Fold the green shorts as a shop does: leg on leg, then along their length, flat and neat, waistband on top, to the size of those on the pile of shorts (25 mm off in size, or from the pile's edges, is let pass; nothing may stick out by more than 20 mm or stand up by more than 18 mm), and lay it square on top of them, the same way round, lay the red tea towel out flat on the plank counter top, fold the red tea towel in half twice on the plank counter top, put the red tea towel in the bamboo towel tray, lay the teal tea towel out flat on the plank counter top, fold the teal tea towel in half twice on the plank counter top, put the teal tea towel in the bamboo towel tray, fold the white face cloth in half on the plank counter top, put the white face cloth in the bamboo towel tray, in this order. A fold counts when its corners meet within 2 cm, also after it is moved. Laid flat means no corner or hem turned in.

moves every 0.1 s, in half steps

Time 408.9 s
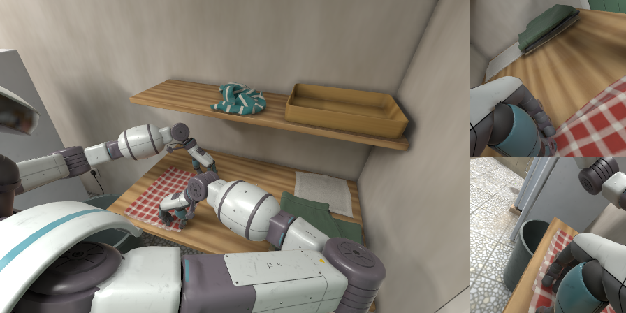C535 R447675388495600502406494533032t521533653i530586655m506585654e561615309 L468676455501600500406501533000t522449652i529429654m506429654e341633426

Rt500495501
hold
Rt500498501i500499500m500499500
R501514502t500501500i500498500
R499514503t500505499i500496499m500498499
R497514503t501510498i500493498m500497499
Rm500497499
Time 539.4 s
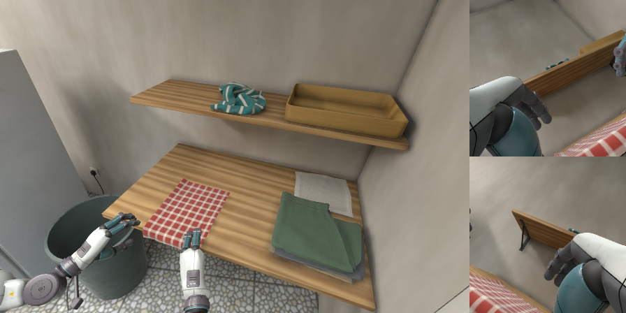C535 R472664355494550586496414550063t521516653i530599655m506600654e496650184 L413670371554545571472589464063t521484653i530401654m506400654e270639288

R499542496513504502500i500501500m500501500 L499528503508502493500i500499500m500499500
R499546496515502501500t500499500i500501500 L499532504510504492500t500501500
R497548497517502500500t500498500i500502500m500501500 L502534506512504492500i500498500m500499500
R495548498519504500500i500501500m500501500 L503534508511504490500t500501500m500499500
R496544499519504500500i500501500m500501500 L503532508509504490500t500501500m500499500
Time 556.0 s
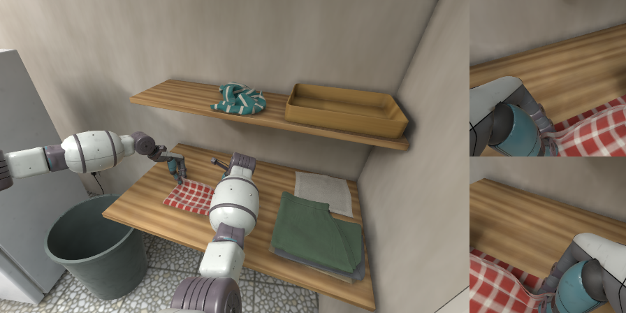C535 R491672429462592492525519595000t519544655i530563655m505562655e489626296 L442672446528591469459482411000t522454654i530436655m505440654e333596363

R500502500
hold
L500500500498500501500
Le503492503
L501500502
hold
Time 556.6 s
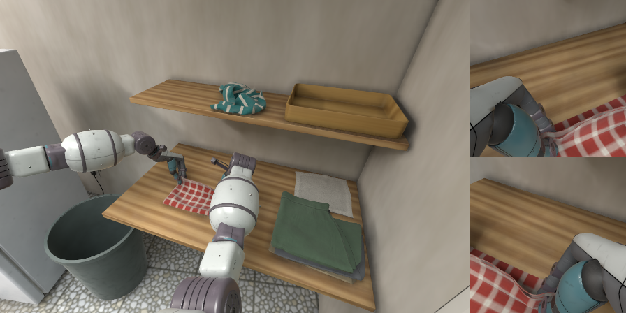C535 R491672429462592492525519595000t519544655i530563655m505562655e489626296 L442672446527591468459481411000t522454654i530436655m505440654e333595363

hold
hold
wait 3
R501500504502500499500 L500500500504500499500
R503498508506500498500 L501498502508500497500
R501498508511500496500 L501498504511500496500
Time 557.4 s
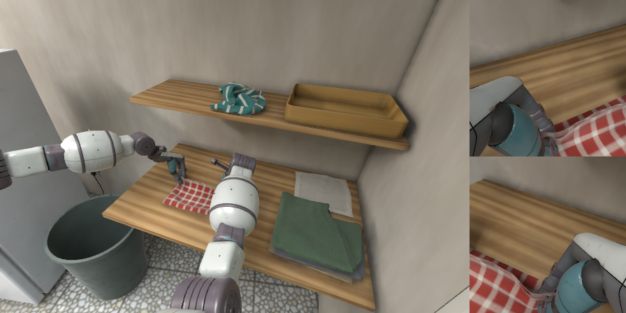C535 R492672430462592493525517595000t519544655i530563655m505562655e489626296 L442672446528591470459483410000t522454654i530436655m505440654e332595363

R501500508513500495500m501497498 L500498506513500495500i499507498
R503500508515500495500t502510497i500497499m501500499 L501500504515500495500t500493498i499504499m500498500
R503498508515500495500t502510498i500499499m501501499 L503500503515500495500t500494499i499501499m500496500
R499502504515500495500t502505499i500504500m500505500 L503500503515500495500t500499499i500495499m500491500
R499502504515500495500t502508498i500506501m500502499 L504500505515498495500t500496499i500498499m500496500
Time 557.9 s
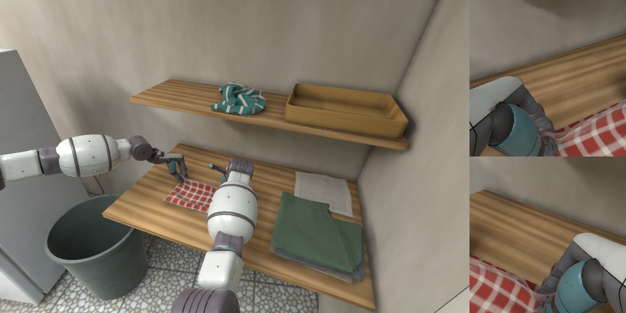C535 R492672432467594505525504597000t519544655i530563655m506565655e489630291 L443672448532593482458497409000t521453654i530433655m505435654e327597361

R500500506515500495500t502505498i500506499m500504500 L502498506513500495500t500500499i500497499m500494501
R502498506513500495500t503509498i501507501m500500499 L504496505511500496500m500497500
R502498506511500496500t503504498i500506497m500503500 L505498507511500496500t500505500i500494499m500495500
R503496508511500496500t502503498i500504497m500502500 L505498507511500496500t500503500i500498500m500498500
R503500509511500496500t501497498i500506497m500505500 L503500508511500496500t500505500i500496500m500496500e491502499
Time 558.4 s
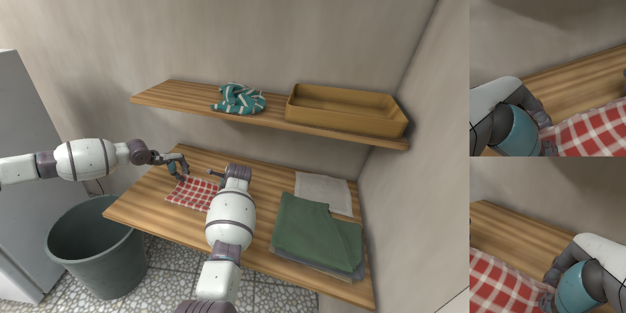C535 R492671434470594515525493597000t522550653i530571654m506569654e488634288 L444671450535593492459507409006t521455653i530428654m505429654e325599360

R503500509511500496500m500503500 L503498508511500494500t500503500i500499500e493502498
R504500511512500498500t500492500i500505501m500505500 L504498511511500494500t500505500i500496500m500495500
R503496514512500498500t499491501i500502502m500505500 L505498515511500496500t500502500i500498500m500498500
R504500518509500497500t499490502i500503502m500507500e504498501 L506502517511500496500t500505500i500495500m500496500
R507502519509500497500t499494501i500501501m500504500e511494502 L509502520509500497500t500502500i500498500m500498500
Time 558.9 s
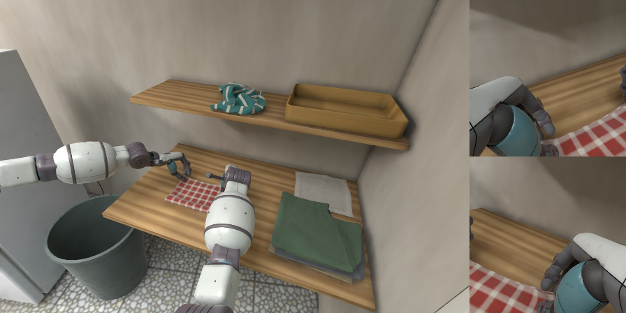C535 R493671438473593525524482595017t522540652i530578654m506577654e488635287 L445671454539592501459519411017t521460653i530423654m505424654e325600360

R510498522509500497500t500494500i500504500m500506500e508490506 L508498523508500497500t500505500i500495500m500495500
R507496521508500497500t500492500i500507500m500507500 L510494524508500497500t500507500i500493500m500493500
R505492520506500498500t500491500i500508500m500508500 L507492521508500497500t500510500i500491500m500491500
R503490514506500498500m500506500 L503490516506500498500
R503484508506500498500m500503500 L501486508506498498500
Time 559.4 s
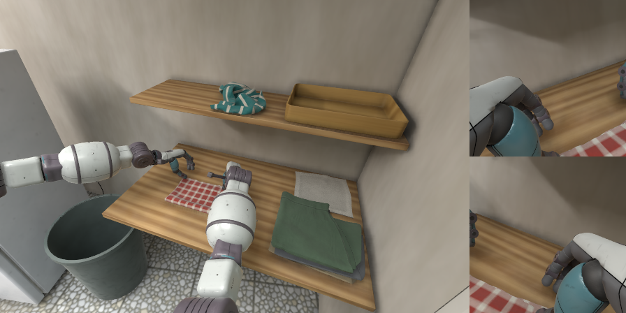C535 R495670443475592530524476594036t521530653i530586654m506586654e489632289 L447669459541591507459525412035t521470653i530414654m505414654e328601360

R501482502506500498500 L501484504506498498500
R499482498 L499484498504500499500
R499480498504500499500 L499480498504500499500
R501478497506500498500 L497478499506500498500
R498478494 L499478496
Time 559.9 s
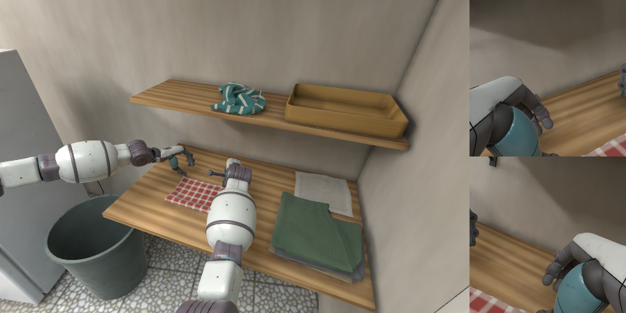C535 R496664443477591534523471593040t521528653i530588654m506588654e490633288 L447664460542590511460530413040t521472653i530412654m505412654e326601359

R496476495504500499500 L499476496504500499500
R496478495504500499500 L498478494504500499500
R498484494 L500484494
R499488496502500499500 L499486498502500499500
R499492498 L500490500
